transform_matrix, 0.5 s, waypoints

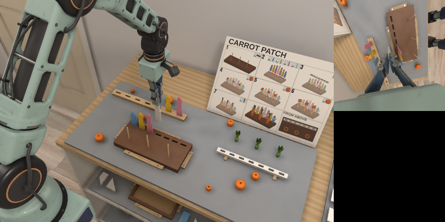R 535 -33 173, -1 1 -100, -100 0 1, 5. Base. Camera -95 -427 912, 59 34 -73, 47 -88 -3
matrix: 0.001 -1.000 -0.006 0.535 -1.000 -0.001 0.007 -0.033 -0.007 0.006 -1.000 0.173; gripper: 0.005
base: 0.000 0.000 0.000

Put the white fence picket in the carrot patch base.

matrix: 0.000 -1.000 -0.006 0.492 -1.000 0.000 0.001 -0.053 -0.001 0.006 -1.000 0.155; gripper: 0.000
